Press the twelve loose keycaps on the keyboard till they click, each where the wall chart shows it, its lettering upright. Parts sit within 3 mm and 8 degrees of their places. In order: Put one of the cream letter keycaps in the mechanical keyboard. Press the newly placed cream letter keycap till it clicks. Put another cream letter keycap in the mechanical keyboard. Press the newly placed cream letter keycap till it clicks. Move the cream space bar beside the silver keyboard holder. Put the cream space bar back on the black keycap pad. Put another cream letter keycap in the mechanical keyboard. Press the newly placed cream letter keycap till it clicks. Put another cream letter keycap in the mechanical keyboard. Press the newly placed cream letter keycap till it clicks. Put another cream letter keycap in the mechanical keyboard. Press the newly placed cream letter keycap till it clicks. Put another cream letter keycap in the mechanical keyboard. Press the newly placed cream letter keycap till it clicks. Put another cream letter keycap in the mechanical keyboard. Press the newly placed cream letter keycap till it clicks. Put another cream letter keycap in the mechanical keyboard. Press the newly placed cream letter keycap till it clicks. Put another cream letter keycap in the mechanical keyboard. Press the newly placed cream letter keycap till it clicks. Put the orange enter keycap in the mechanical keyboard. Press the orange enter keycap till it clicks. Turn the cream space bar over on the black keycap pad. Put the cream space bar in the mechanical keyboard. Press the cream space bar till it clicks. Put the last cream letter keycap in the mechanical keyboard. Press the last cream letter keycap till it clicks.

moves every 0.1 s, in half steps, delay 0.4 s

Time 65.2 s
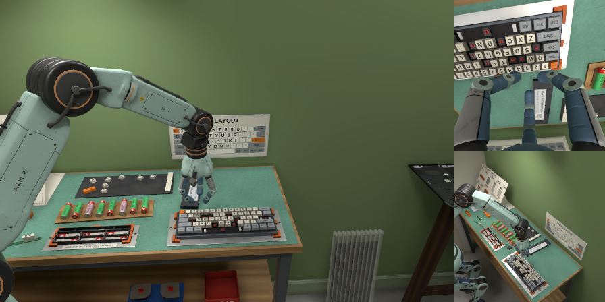C530 R476653457501600500414501552034t500475646i522512647m478512647e423550403

R403500570501458502500
R402500569500458500500
R400502570500458500500
R404502569501460502500
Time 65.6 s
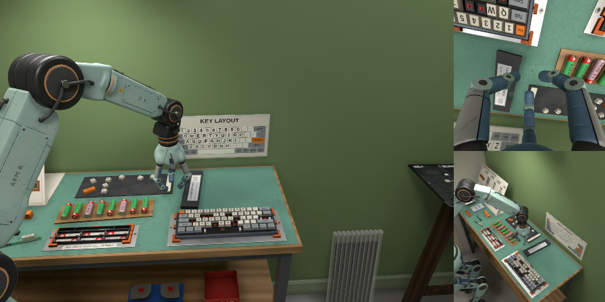C530 R454653473500600500403500523036t500475646i523513647m478513647e414549408

R406504568501460502500
R402512569501462502500
R403522568501468502500
R421536558501478502500
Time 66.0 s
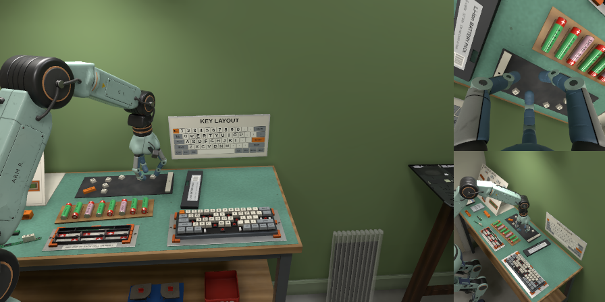C530 R432653488501600499400501491036t500474646i523513647m478513647e406552415

R436550545501486502500
R460552527
R483544511
R498524504503500501500
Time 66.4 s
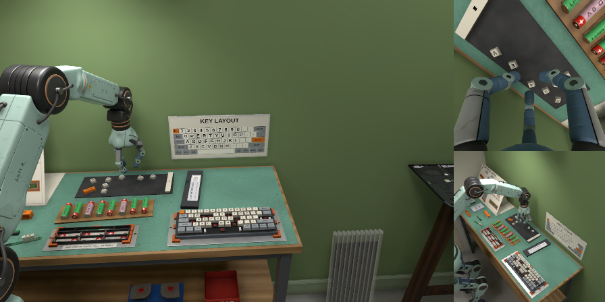C530 R411657503500600499406500465036t500474646i523513647m478513647e398559423

R500508500
hold
hold
R502506499t500504500i496498500m505497500
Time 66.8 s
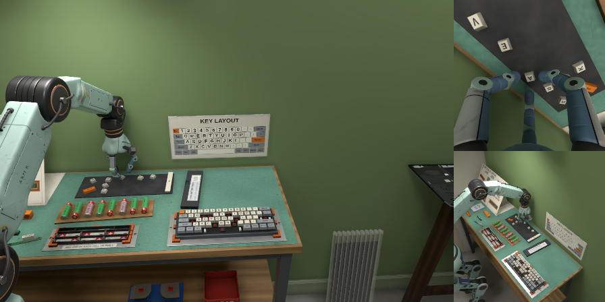C530 R404667508500600500408500461036t500474646i523513647m478513647e395567430

R502514499
R500514500t500504500i496498500m505497500
R500512500t500504500i496498500m505497499
Rt500504500i496498500m505497499
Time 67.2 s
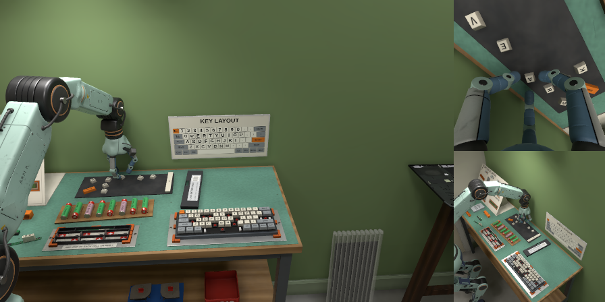C530 R404667508500600500408500461035t500475646i523513647m478513647e395567430

R502504499t500504500i496498500m505497500
R500502500t500504500i496498500m504498500
Rt500504500i496497500m504498500
Rt500504500i496497500m505497500
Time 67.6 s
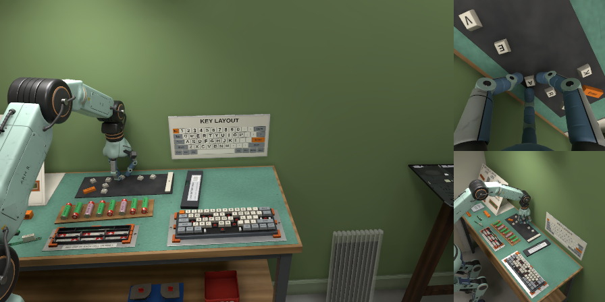C530 R404670508500600500408500461023t500480646i518510647m484509647e395568431

Rt500501500i498499499m502499499
Rt500503498i495498497m504497497
hold
Ri496498498
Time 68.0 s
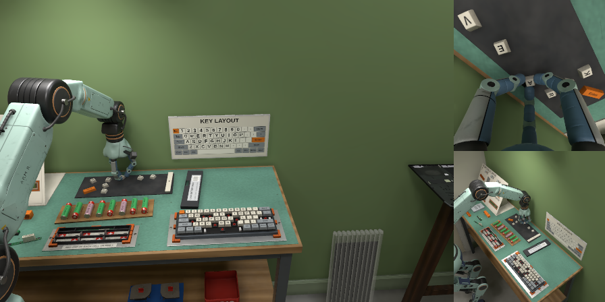C530 R404670508500600500408500461015t500484647i514508647m488507647e395568431

Rm504498498
R502492499
R502474499
R509454492500502500500
R523438477500506500500
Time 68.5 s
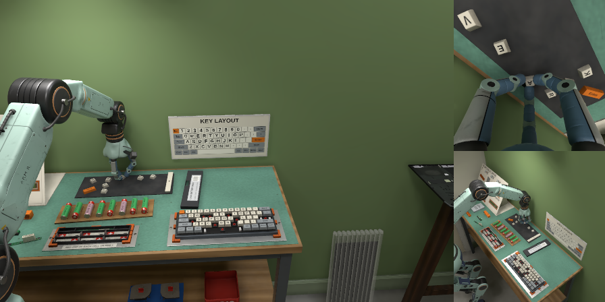C530 R404670508500600500408500461014t500484646i513508646m489506646e395568431

R546440457500514500500
R570452439500524500500i497497498
R582468428497532499500
R586482423497540499500
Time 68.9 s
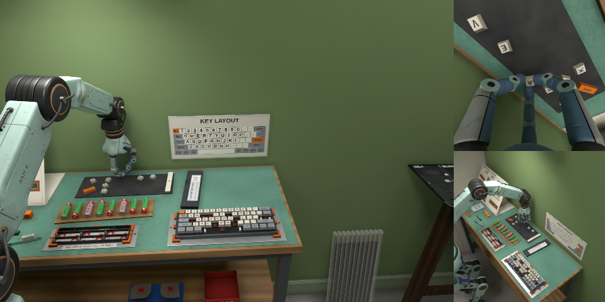C530 R405665507500600500408500461014t500484646i513508646m489506646e395565429

R588492419500544500500
R586498420500544500500
R588500419497546499500
R587500422497546499500
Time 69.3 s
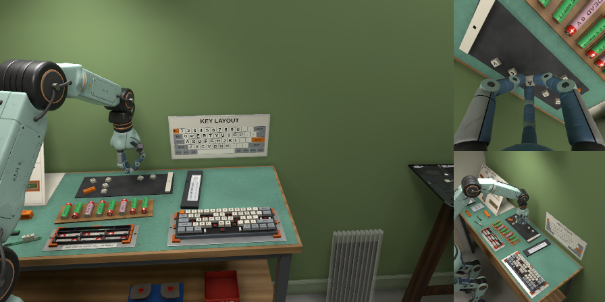C530 R419654495500600501403500477014t500484646i513508646m489506646e400554419

R589500421499544498500
R586500420499544498500
R584502421499542498500
R586508423499538498500
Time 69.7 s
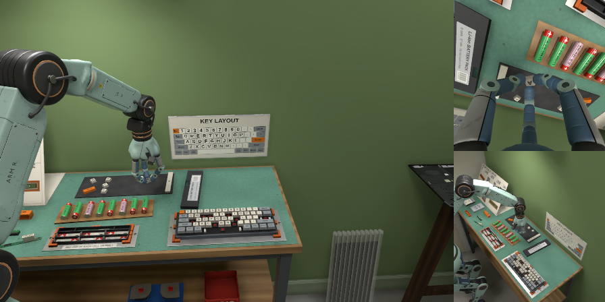C530 R438653477499600501401499512014t500484646i513508646m489506646e406547409

R582516428498530501500
R575524432498522501500
R556530450499512498500
R528536474
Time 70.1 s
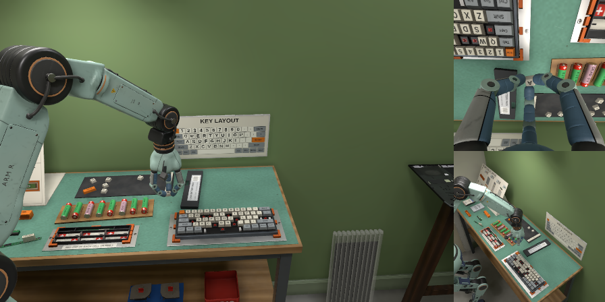C530 R458653459500600501410500544014t500484646i513508646m489506646e412544402

R510530491
R503518498
R500508500
hold
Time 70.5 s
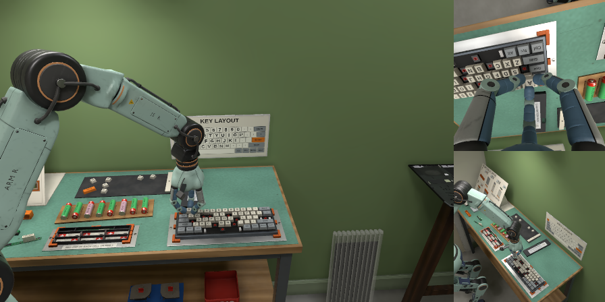C530 R474658445499600500419499559014t500484646i513508646m489506646e420545399

hold
hold
Rt500502499i499499499m501499499
Rt500499500i499500500m501500500
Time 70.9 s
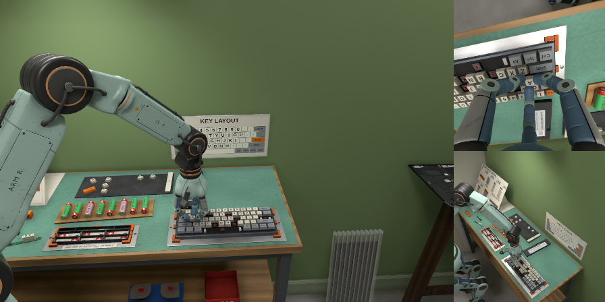C530 R475663444500600500419500559014t500484646i513508646m489506646e422547400

Rt500498500i502501500m498501500
Rt500497500i502501500m498501500
Rm498501500
Rt500499500m497502500
Rm497502500
hold
Ri501501500
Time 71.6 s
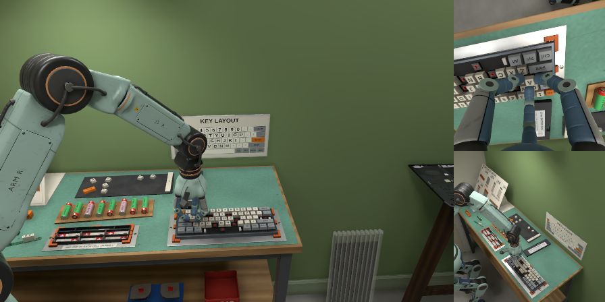C530 R475663444500600500419500559017t500482646i515508646m487507646e422547400

hold
hold
R500496500t500505500i496498500m504498500
R499494498
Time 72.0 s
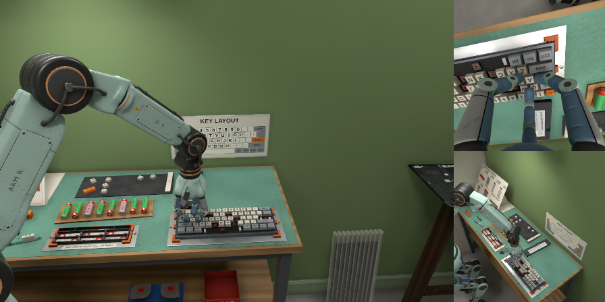C530 R475663444500600500419500559021t500481646i516509646m484509646e422547400

Rt500505500m504498500
Rt500505500i496497500m504497500
Rt500505500i496497500m504497500
R499502498t500505500i496497500m504497500
Rt500505500i495498500m505497500
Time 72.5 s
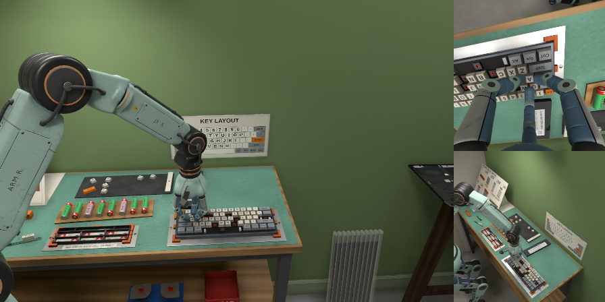C530 R475662444500600500419500559015t500485646i513508647m487508647e422547400

R500504500t500505500i495498500m505498500
R500510500t500504500i495497500m505497500
R498516501t500503499i496497498m504497498
R500524500t500507496i491495495m509495495
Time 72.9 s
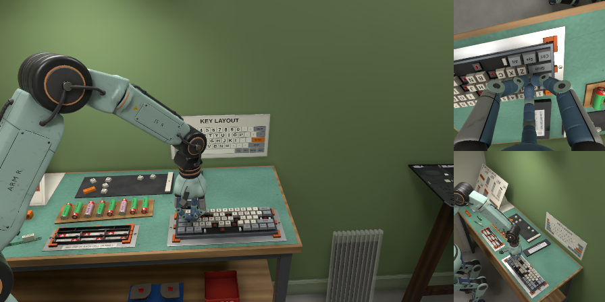C530 R475662444500600500419500559004t500491647i509505647m491505647e422547400

R500530500t500508496i491495495m509495495
R500528500
hold
hold
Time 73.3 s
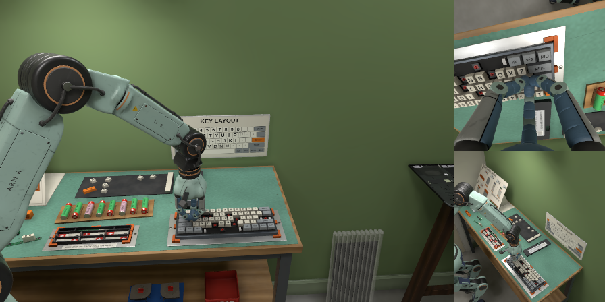C530 R475663444500600501419500559000t500492647i507504647m493504647e422547400

R500508500t500505497i494496496m506496496
R494488502t500495500i503501499m497501499
R470464516500502500500t500485500i513507500m487507500
R439446531t500483500i515509500m484509500
R413456546500504500500t500486500i513508501
R398478557498508501500
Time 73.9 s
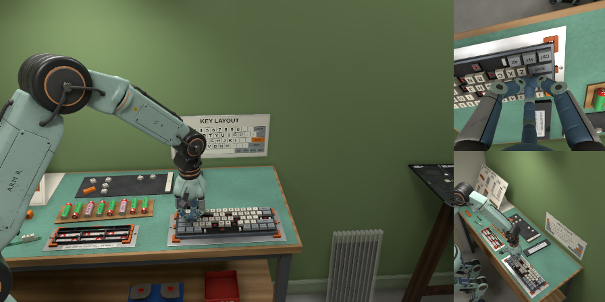C530 R475663444500600500419500559000t500493647i506504647m494504647e422547400

R387490562498510501500
R385496563500512500500m499501500
R385498563501512502500
R386500560501512502500
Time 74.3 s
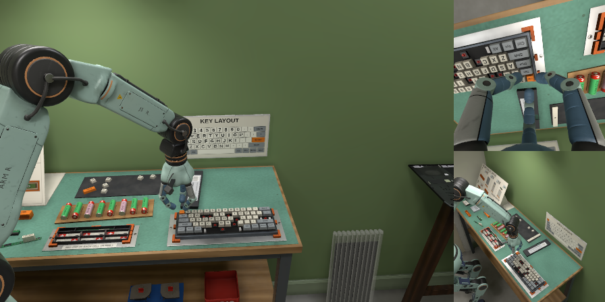C530 R463654450501600500421500561030t500477647i519511646m480511646e413542398

R387502562501512502500
R387504562501512502500
R389510560501510502500
R390518559501510502500
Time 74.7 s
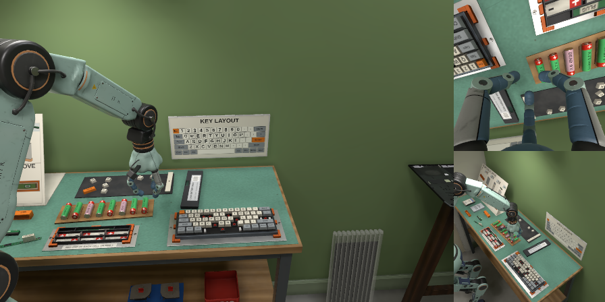C530 R438653464501600500426501567036t500474647i522513647m477513647e404541401

R400536553500508500500
R419550545
R451554528501502502500
R479546512
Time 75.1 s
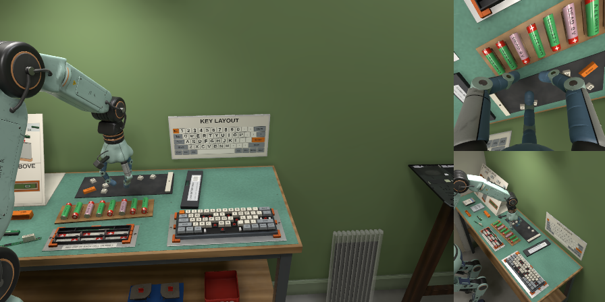C530 R413654477501600500432500574036t500474647i523513647m477513647e396543407

R496528501
R500508500
hold
hold
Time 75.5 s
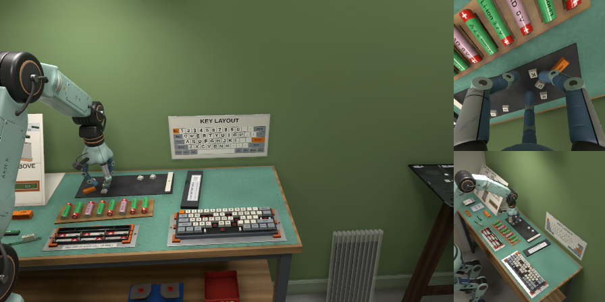C530 R395663486501600500435501576036t500474647i523513647m477513647e391550416

R502508499t500505500i495497500m504498500
R500514500
R501514502t500505500i495497500m504498500
R501512502t500505500i495497500m504497500
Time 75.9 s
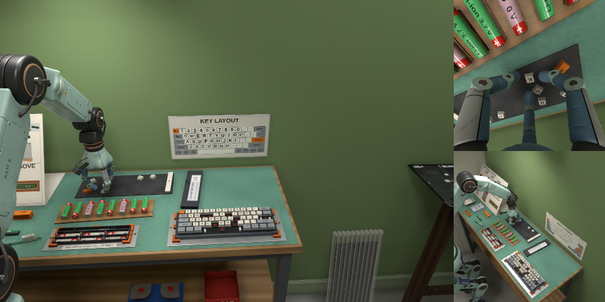C530 R394667487500600500435500576036t500474647i523513647m477513647e391551418

R500508500t500505500i495497500m504497500
Rt500505500i495497500m504497500
Rt500505500i495497500m505498500
Rt500505500i495497499m505498500
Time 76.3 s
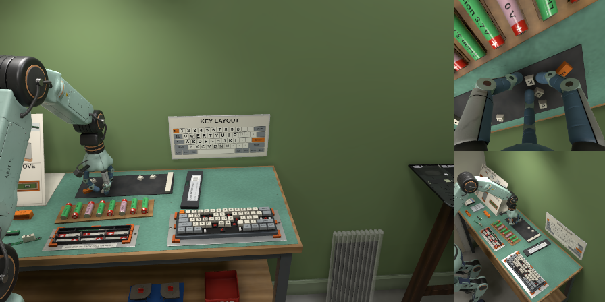C530 R394669487500600500435500576026t500479647i518510647m481511647e391552419

Rt500501500i498499499m501499500
R500502500t500503498i494497497m504497497
hold
Ri495497497
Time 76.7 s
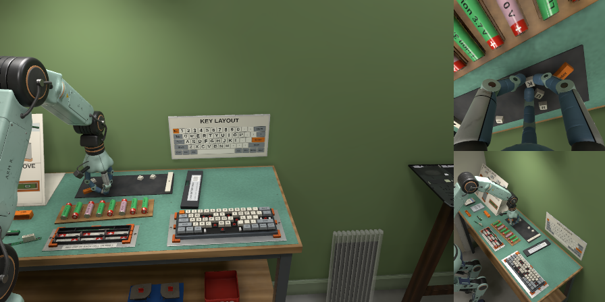C530 R394670487500600500435500576015t500485647i513507648m485508647e391553419

R500498500
R503480501
R506460498
R529442490
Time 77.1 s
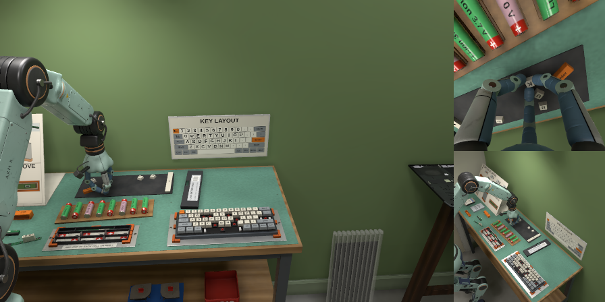C530 R394670487500600500435500576014t500485647i512507647m486508646e391553419

R558434478
R587446468498498501500
R609464461
R618482457500498500500
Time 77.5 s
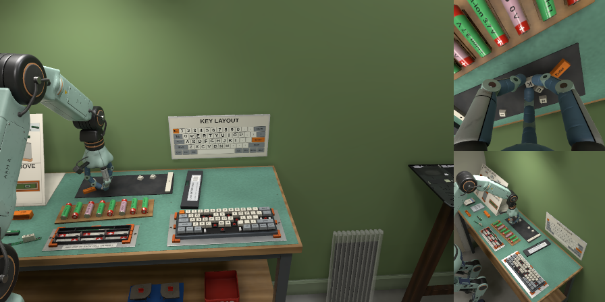C530 R396664486500600500435500576014t500485647i511507646m486508646e391551417

R618492457500496500500i497498498
R620498456499496498500
R618500457499496498500
R618500457
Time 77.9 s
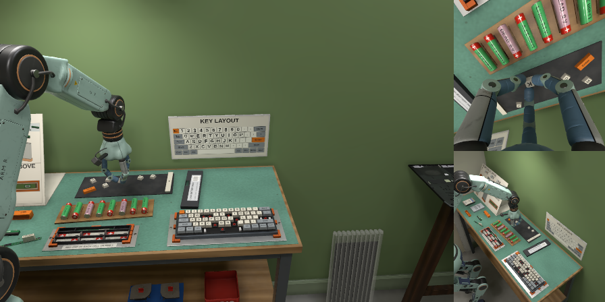C530 R416654479499600500435500576014t500485647i511507646m486508646e397545409

R620500456499496498500
R621500457
R621500457502496499500
R621502454
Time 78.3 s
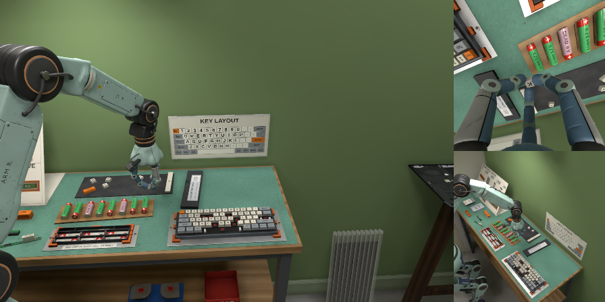C530 R443653469499600500432499574014t500485647i512507646m486508646e406544405

R618502457499498498500
R621504457499496498500
R621510457
R610518459
